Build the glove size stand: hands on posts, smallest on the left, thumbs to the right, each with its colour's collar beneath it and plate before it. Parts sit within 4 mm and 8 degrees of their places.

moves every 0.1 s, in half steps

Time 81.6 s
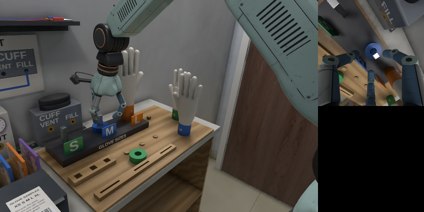C524 R460579410485598511528494596061t500462646i534519646m466519646e525470353

R573500442508476498500
R574526439508476498500
R573536442508476498500
R573534442505478497500
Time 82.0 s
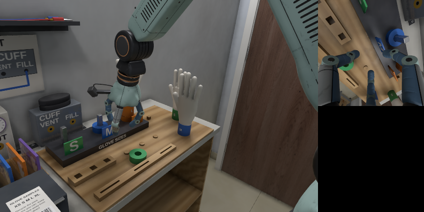C524 R476582397483598515510487599061t500462646i534519646m466519646e534460345

R572528440504480498500
R561526449504488498500
R545526462
R523516480
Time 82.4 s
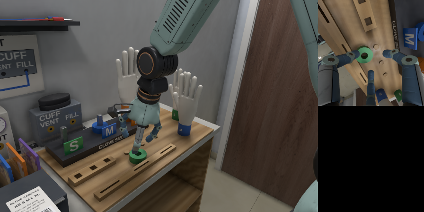C524 R489587386483597516500484599061t500462646i534519646m466519646e539456341

hold
R500502500
hold
R500502500497500499500
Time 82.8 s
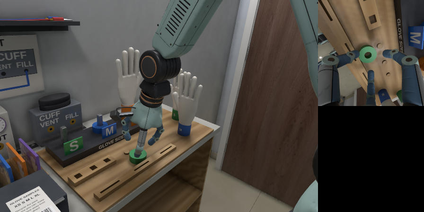C524 R491589385483597515501484599061t500462646i534519646m466519646e539456341

R500508500490500499500
R498516501479500495500
R497524504472498495500
R497528504469498497500
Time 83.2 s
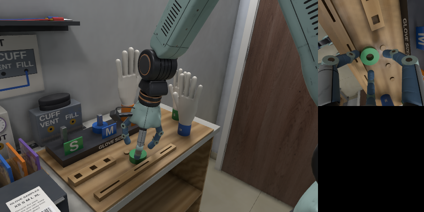C524 R491592385486599502500498600061t500462646i534519646m466519646e536459346

R498528501473498496500t500503500i495498499m505497499
R498524501483498498500i497499500m503499500
R498514501i496498499m505498499
R500506500497500499500t500499501i501500501m500500501
